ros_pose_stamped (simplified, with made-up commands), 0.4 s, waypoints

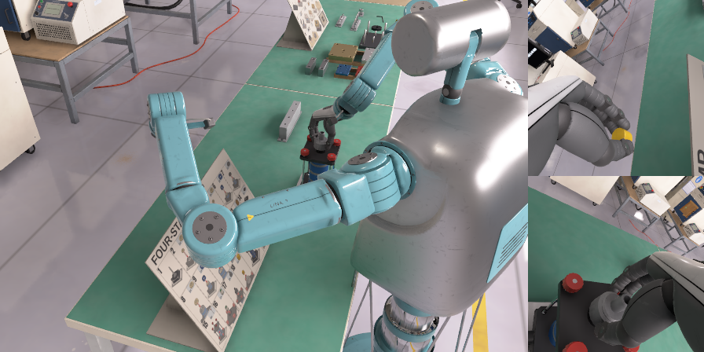R 432 -75 1002, 0 1 -100, 99 -14 -1, 34, tips 14 22 125, 24 71 126, 6 70 126. L 511 383 1117, 0 0 -100, -94 34 0, 13, tips 14 -31 124, 24 -56 125, 7 -61 125. Base. Camera -310 844 1783, 58 -54 -62, -68 -74 0
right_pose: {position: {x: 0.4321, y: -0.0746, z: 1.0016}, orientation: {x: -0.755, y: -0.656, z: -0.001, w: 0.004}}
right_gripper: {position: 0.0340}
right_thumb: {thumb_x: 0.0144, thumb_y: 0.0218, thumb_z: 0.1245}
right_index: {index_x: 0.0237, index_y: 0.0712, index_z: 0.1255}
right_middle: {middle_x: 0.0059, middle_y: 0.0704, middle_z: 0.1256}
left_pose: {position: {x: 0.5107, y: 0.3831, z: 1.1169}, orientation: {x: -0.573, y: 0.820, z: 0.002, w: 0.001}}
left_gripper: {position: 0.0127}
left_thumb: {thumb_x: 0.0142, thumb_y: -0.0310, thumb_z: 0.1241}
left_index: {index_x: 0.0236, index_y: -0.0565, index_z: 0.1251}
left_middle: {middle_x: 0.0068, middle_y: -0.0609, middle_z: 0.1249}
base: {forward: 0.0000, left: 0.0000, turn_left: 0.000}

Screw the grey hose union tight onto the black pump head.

right_pose: {position: {x: 0.4308, y: -0.0733, z: 1.0013}, orientation: {x: -0.963, y: -0.271, z: 0.001, w: -0.001}}
right_gripper: {position: 0.0193}
right_thumb: {thumb_x: 0.0170, thumb_y: 0.0435, thumb_z: 0.1193}
right_index: {index_x: 0.0231, index_y: 0.0608, index_z: 0.1233}
right_middle: {middle_x: 0.0057, middle_y: 0.0601, middle_z: 0.1224}
left_pose: {position: {x: 0.5107, y: 0.3830, z: 1.1171}, orientation: {x: -0.573, y: 0.820, z: 0.002, w: 0.001}}
left_gripper: {position: 0.0000}
left_thumb: {thumb_x: 0.0132, thumb_y: -0.0440, thumb_z: 0.1202}
left_index: {index_x: 0.0235, index_y: -0.0533, index_z: 0.1244}
left_middle: {middle_x: 0.0061, middle_y: -0.0507, middle_z: 0.1202}
base: {forward: -0.0002, left: 0.0001, turn_left: 0.000}
